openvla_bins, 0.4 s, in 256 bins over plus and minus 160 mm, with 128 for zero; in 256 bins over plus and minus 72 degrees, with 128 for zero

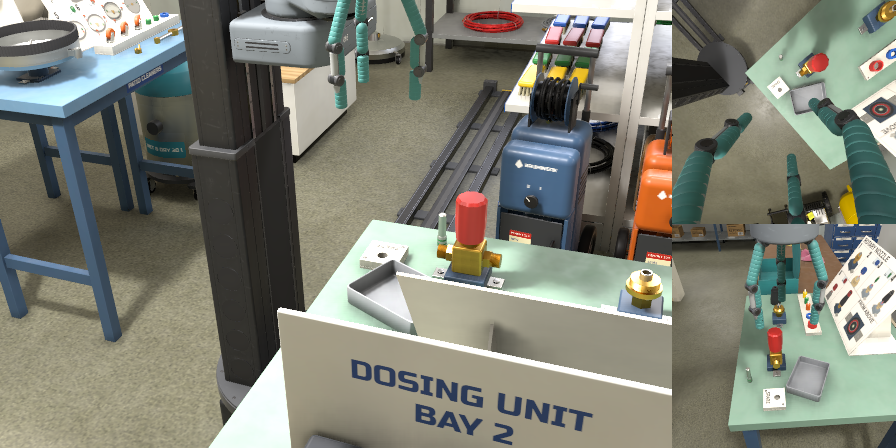R 50 -180 1035, 5 87 50, 95 12 -30, 98. Camera 654, -5 -87 -50

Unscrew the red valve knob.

171 144 126 132 192 164 169
